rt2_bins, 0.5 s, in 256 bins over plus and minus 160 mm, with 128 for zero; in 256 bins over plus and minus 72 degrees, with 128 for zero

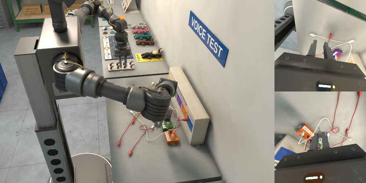R 486 -220 134, -3 15 -99, -89 45 10, 12. L 390 390 152, -2 -34 -94, 100 4 -3, 24. Base. Camera 180 -1137 1086, 16 78 -60, 98 -20 0

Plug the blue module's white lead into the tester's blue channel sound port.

0 171 117 136 105 103 215 255 128 128 128 128 128 128 200 128 128 128
